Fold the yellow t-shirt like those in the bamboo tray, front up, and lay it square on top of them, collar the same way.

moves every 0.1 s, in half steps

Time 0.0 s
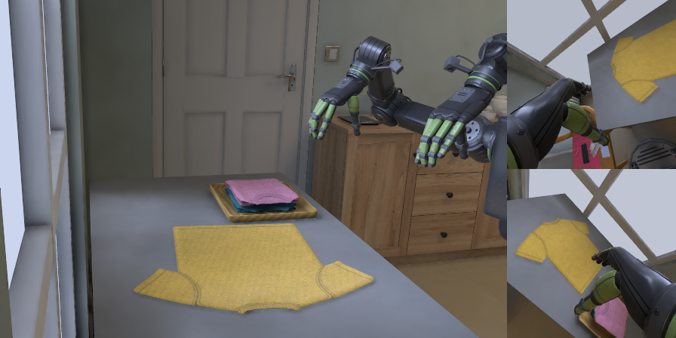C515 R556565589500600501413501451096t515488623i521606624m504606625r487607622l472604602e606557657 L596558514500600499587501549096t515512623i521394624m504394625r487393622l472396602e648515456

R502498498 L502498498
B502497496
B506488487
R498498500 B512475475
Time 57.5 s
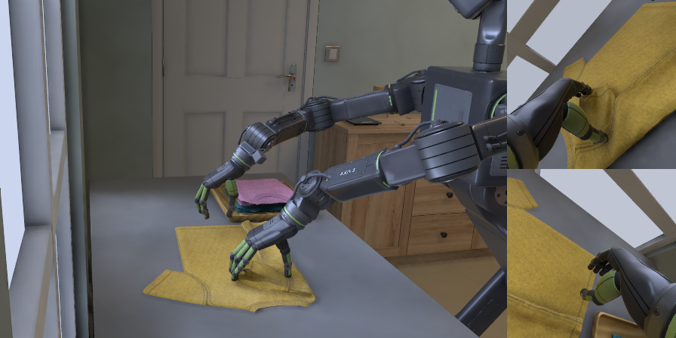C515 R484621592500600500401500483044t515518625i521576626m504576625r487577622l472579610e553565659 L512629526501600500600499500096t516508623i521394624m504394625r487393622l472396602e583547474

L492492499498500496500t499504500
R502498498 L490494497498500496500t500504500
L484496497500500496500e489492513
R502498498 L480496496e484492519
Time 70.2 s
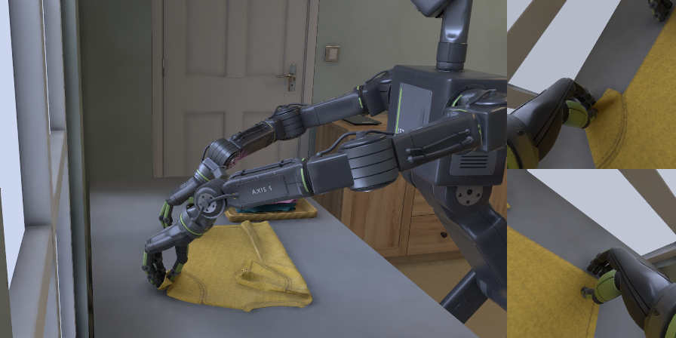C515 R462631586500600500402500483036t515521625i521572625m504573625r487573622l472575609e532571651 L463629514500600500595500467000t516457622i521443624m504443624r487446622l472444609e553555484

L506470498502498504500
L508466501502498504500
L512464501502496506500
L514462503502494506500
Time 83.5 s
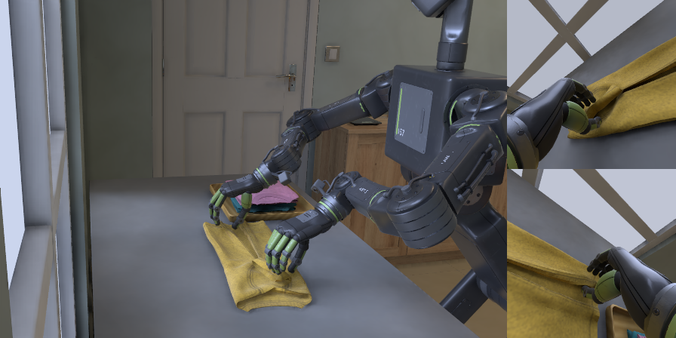C515 R490627591474596495405473483032t515523624i521570625m504570625r487571621l472573610e545577672 L523625525476596489588527539032t515477625i521430625m504430625r487429622l473427609e573572467

R512498501503500484500 L510498503507502487500
R512498503503500484500 L510498503507502485500
R514498503503500482500 L510496503507502485500
R514496503503500482500e490484499 L512498503507502485500
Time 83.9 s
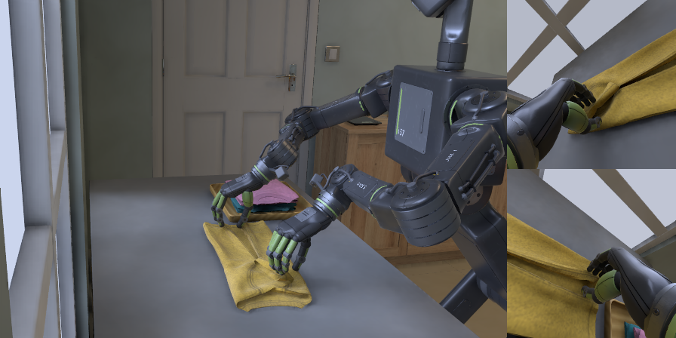C515 R493627592487599498402487483032t515523624i521570625m504570625r487571621l472573610e544575672 L525625526488599495591513539032t515477625i521430625m504430625r487429622l473427609e574570465

R516496501503500484500e490484499 L514498503505504484500
R518498503503500484500 L512498505505504484500
R518498503503500484500 L512498505507502485500
R518498503501500486500 L514498505507502487500
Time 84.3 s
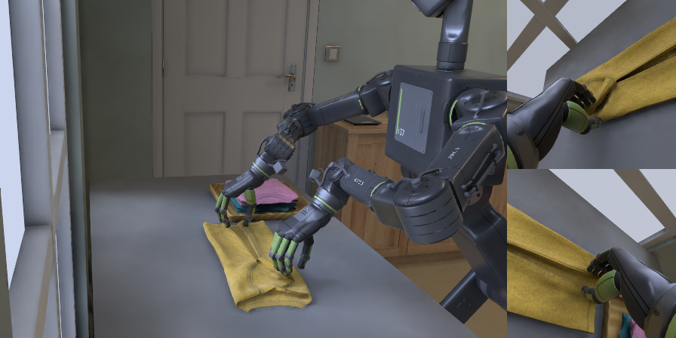C515 R496627592498600500401498483032t515523624i521570625m504570625r487571621l472573610e542572671 L527625527498600499593502537032t515477625i521430625m504430625r487429622l473427609e575568464

R518498503501500486500 L514496505505504488500
R518498503503498486500 L514496505505504488500e498488496
R518498503503498488500 L512498503505504488500
R518500503501500492500 L512500503503504490500
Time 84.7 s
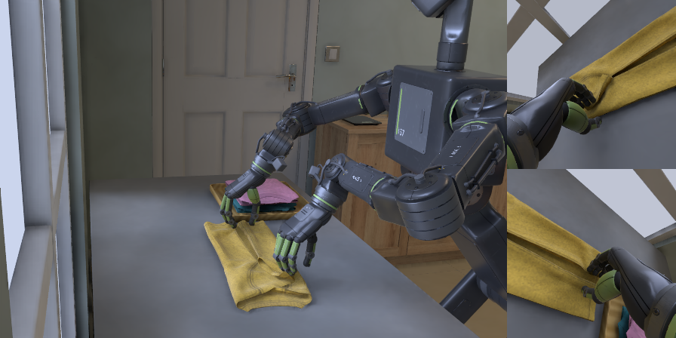C515 R501627593509600502402510482032t515523624i521570625m504570625r487571621l472573610e541571671 L531625528509600504593490534032t515477625i521430625m504430625r487429622l473427609e575566463

R516500505500500494500 L512500505502504494500
R516498503502500494500 L511498507500504496500
R516496503 L512498505500506496500
R514494501 L510494505500508498500
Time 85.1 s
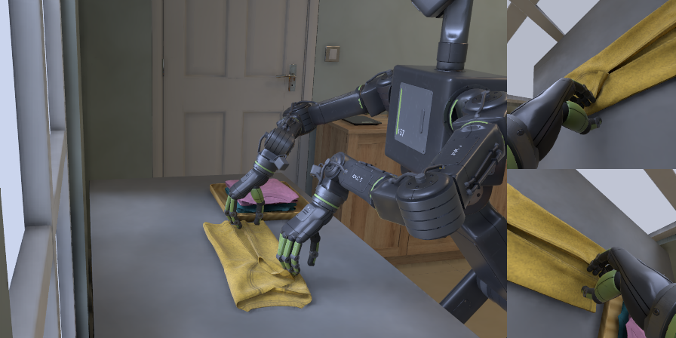C515 R504627594513599503402513483032t515523624i521570625m504570625r487571621l472573610e542571672 L533625530513599504594486531032t515477625i521430625m504430625r487429622l473427609e575566463

R514490503 L510488505500508500500
R514480503 L510480505500510500500
R512472503 L508474505500512500500
R510468503 L508470507500514500500
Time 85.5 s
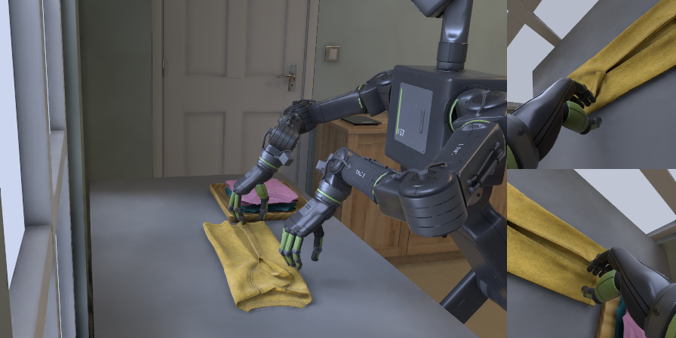C515 R506625595513599503402513483032t515523624i521570625m504570625r487571621l472573610e542570673 L534622530513599503596486525032t515477625i521430625m504430625r487429622l473427609e575564462

R512470501 L508470507500514500500
R508480501 L504478502500510500500
hold
hold
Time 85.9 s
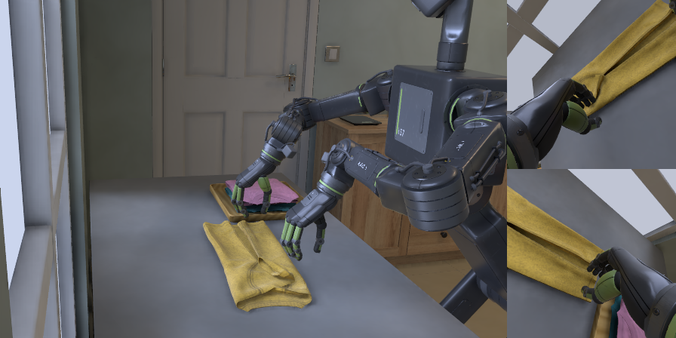C515 R508620595513599503402513483032t515523624i521570625m504570625r487571621l472573610e542569674 L535617531514599502598486517032t515477625i521430625m504430625r487429622l473427609e575562461

hold
R502498500498492500500t500497500i500503500m500503500r500503500l500503500 L489496507500506502500t500503500i500497500m500497500r500497500l500497500
R504498500498482502500 L479494516500514502500
R504498502500478502500 L472492522500520504500
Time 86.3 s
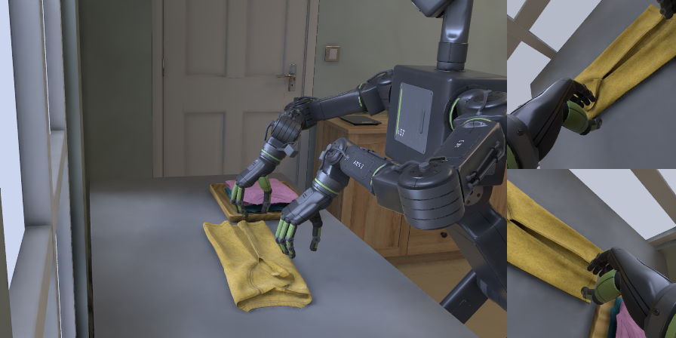C515 R508620595512599503404513474037t515521624i521573625m504573625r487573621l472576610e543568675 L532617533513599501599487510037t515479625i521427625m504427625r487427622l473425609e574562462

R504498504500476502500e507486517 L470492524502522504500
R504496504498474502500 L468492526502524504500
R506498502498472502500 L466490527502524504500e479486514
R506498502498470504500 L462490529500526504500
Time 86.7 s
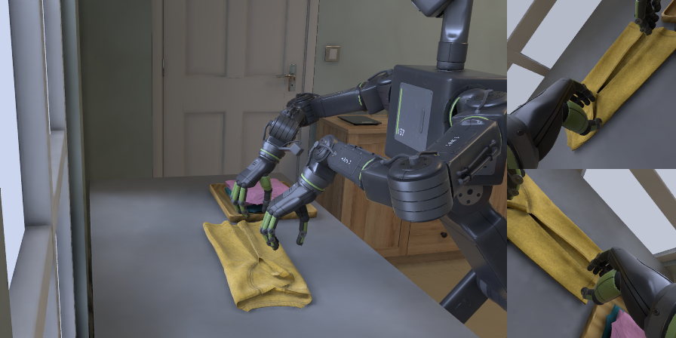C515 R508620596511599504411511456038t515520624i521573625m504573625r487574621l472576610e544566679 L524615539510599499599490492038t515479625i521427625m504427625r487426622l473425609e570560464

R504496502498470504500 L461492533500528504500
R504496502498468502500 L459492535502530506500
R504498504498468502500 L459492537502530506500
R504498504496468504500 L459492539502530504500
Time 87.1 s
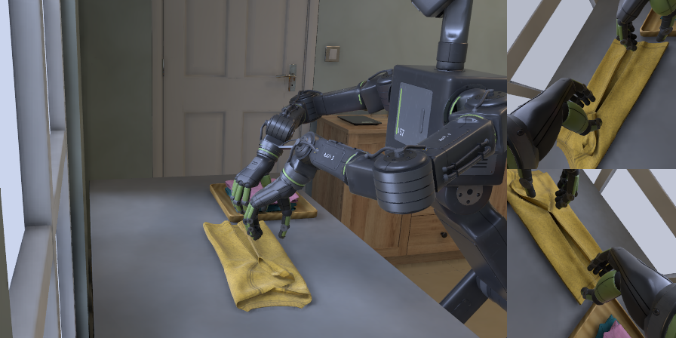C515 R509620596508600505424509436038t515520624i521573625m504573625r487574621l472576610e547564682 L515614547507600497595492470038t515479625i521427625m504427625r487426622l473424609e565558469

R504496504496468504500 L461494541502532504500
R504496504498466504500 L462494545502532504500
R506498502498466504500 L464496549502532504500
R506498502496468502500 L462498553504534504500e469494540
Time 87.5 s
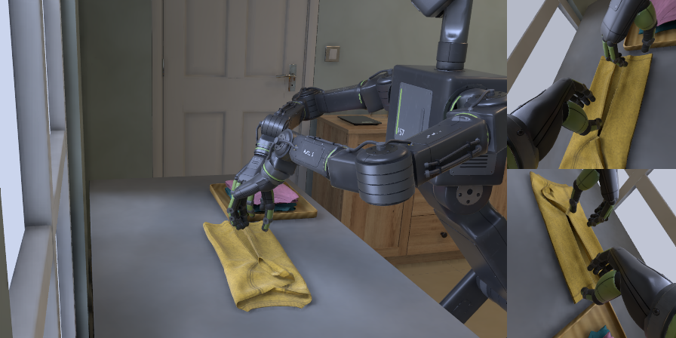C515 R509620597504600504442506419038t515520624i521573625m504573625r487574621l472576610e549562685 L506613557504600497585495448038t515479625i521427625m504427625r487426622l473424609e559558476

R504498504496468502500 L461500557504536504500e466492546
R504498504498470504500e502488506 L459500561504536502500
R504498502498470504500 L459500563504536502500
R504496502498472502500 L459502563504536504500
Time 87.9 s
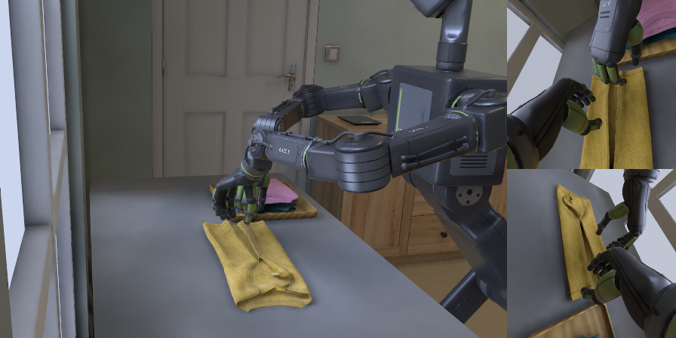C515 R509620598502600502462503408038t515520624i521573625m504573625r487574621l472576610e549560687 L496614570503600498568497427038t515479625i521427625m504427625r487426622l473424609e552557487

R502498504498472502500 L461504563504536504500
R502496502498474502500 L463504561504534504500
R504496502496476502500 L468504556502532504500
R504498502496478502500 L472504548502528502500
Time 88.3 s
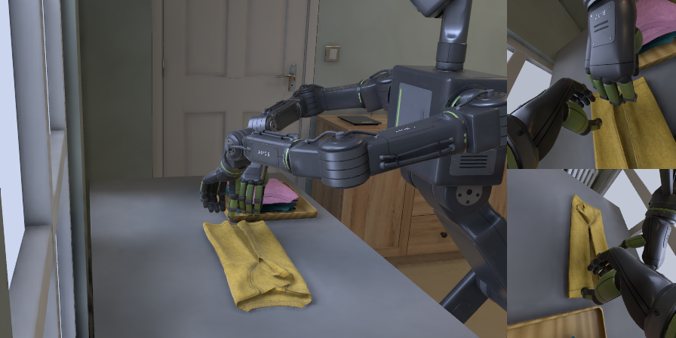C515 R509619599501600500480500402038t515520624i521573625m504573625r487574621l472576610e550559687 L488616583501600499548499412038t515479625i521427625m504427625r487426622l473424609e546559503

R502500502498480502500 L477506542502524502500
R504500500498482502500 L481508533502518502500
R502500500498482502500 L486508525500514502500
R502504502498484500500 L490508519500512502500
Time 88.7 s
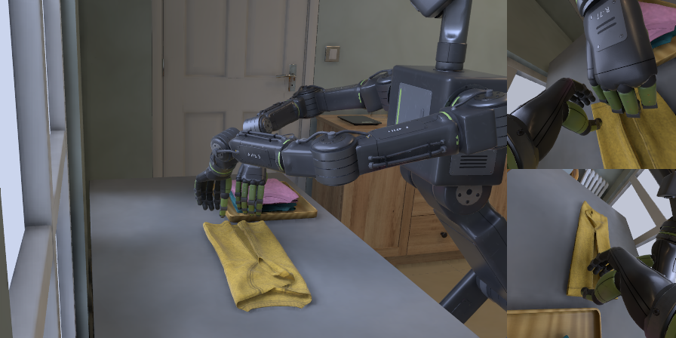C515 R509620600500600498494498400038t515520624i521573625m504573625r487574621l472576610e549560686 L484618591501600500536500407038t515479625i521427625m504427625r487426622l473424609e545562515

R502506502498486500500 L494510520500510502500
R504508502498486500500 L497510516500508502500
R502508500498488500500 L497512514500508500500
R502510500498490500500 L499514512500506500500
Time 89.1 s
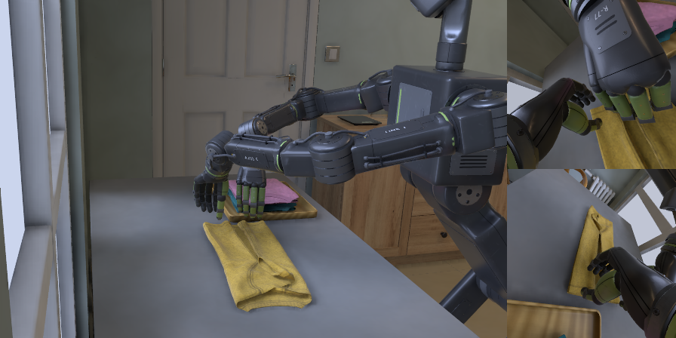C515 R509622600500600497502497400038t515520624i521573625m504573625r487574621l472576610e549562685 L483620594500600500531500405038t515479625i521427625m504427625r487426622l473424609e545563523

R502510502498492502500 L501512510502504500500
R502508502498492500500 L503512508502504502500
R500506500498494500500 L504512504
R500506500498494500500 L504510504
